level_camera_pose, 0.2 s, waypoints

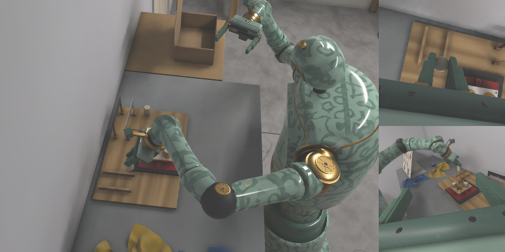R 206 908 1177, -52 12 -84, -85 1 53, 110. L -130 1101 802, -57 82 4, 9 1 100, 22. Camera 1234, 4 75 65, 100 -6 0
R552727544448512416415501553110 L467775451443582504509501600022

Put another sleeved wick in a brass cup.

L476775461443582505509500600000
